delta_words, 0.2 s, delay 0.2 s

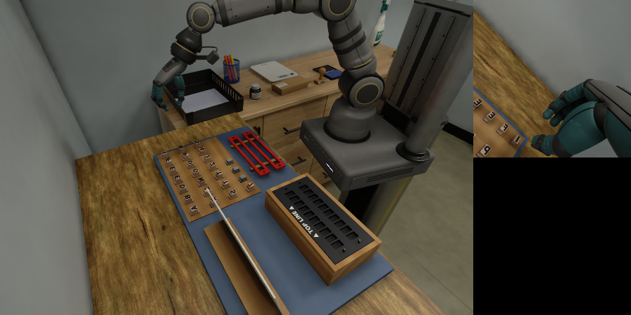R -170 344 612, 0 100 0, -88 0 -48, 23, tips 13 22 105, 18 57 105, 3 57 105. Base. Camera 550, -1 65 76, 100 1 0

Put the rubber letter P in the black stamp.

R down 20 away 1 open 1t500500500i500500500m500500500 B500500500
